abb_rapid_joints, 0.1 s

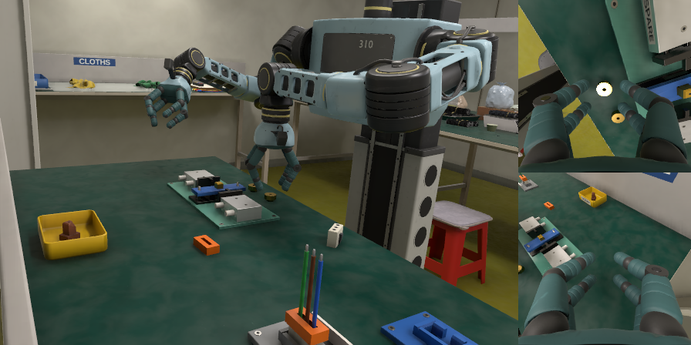R joints -42 47 50 130 94 -63 56, 406 -351 141, 65 48 -59, 59 -81 0, 24, tips 19 -20 131, 19 20 131, -19 21 131, -19 -20 131. L joints 77 12 -91 113 -104 92 70, 306 -37 43, 0 1 -100, 85 -52 0, 40, tips 18 28 131, 19 -28 131, -19 -28 131, -19 28 131. Torso joints 638. Base. Camera 934 649 319, -63 -73 -27, -77 64 6
T_ROB_R: MoveAbsJ [-41.6,46.5,50.1,130.4,93.8,-63.0,55.6], vmax, fine, tool0;
T_ROB_R: g_MoveTo 24.2;
T_ROB_R: Set_thumb [18.6,-20.0,131.4];
T_ROB_R: Set_index [18.6,20.4,131.4];
T_ROB_R: Set_middle [-18.6,20.6,131.2];
T_ROB_R: Set_ring [-18.6,-20.4,131.2];
T_ROB_L: MoveAbsJ [76.7,12.2,-91.3,113.4,-103.6,91.7,69.6], vmax, fine, tool0;
T_ROB_L: g_MoveTo 40.1;
T_ROB_L: Set_thumb [18.4,28.1,131.1];
T_ROB_L: Set_index [18.6,-28.2,130.8];
T_ROB_L: Set_middle [-18.6,-28.1,130.8];
T_ROB_L: Set_ring [-18.6,28.1,130.7];
Set_torso [638.1];
Set_base [0.0,0.0,0.0];

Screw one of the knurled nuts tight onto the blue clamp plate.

T_ROB_R: g_MoveTo 24.4;
T_ROB_R: Set_thumb [18.6,-20.2,131.4];
T_ROB_R: Set_index [18.6,20.1,131.5];
T_ROB_R: Set_middle [-18.6,20.7,131.5];
T_ROB_R: Set_ring [-18.6,-20.6,131.6];
T_ROB_L: MoveAbsJ [76.4,12.4,-91.7,113.4,-104.0,91.3,69.4], vmax, fine, tool0;
T_ROB_L: g_MoveTo 37.7;
T_ROB_L: Set_thumb [18.3,25.2,131.1];
T_ROB_L: Set_index [18.6,-25.8,130.8];
T_ROB_L: Set_middle [-18.6,-25.2,130.9];
T_ROB_L: Set_ring [-18.6,25.8,130.7];
Set_base [0.1,0.1,0.0];
